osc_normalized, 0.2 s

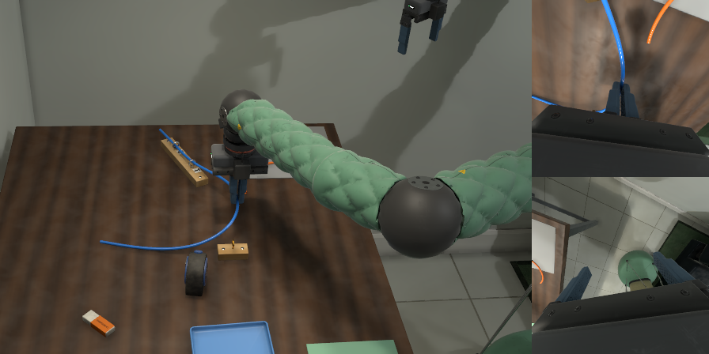R 634 96 1013, 0 0 -100, 0 -100 0, 110. L 586 706 854, 1 0 -100, -54 -84 -1, 5. Camera -365 1570 1867, 57 -56 -60, -67 -74 7

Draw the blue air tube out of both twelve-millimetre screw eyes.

[-0.002, -0.005, 0.002, 0.000, 0.000, 0.000, -1.00, -0.080, 0.025, 0.216, 0.005, 0.004, -0.020, 1.00]
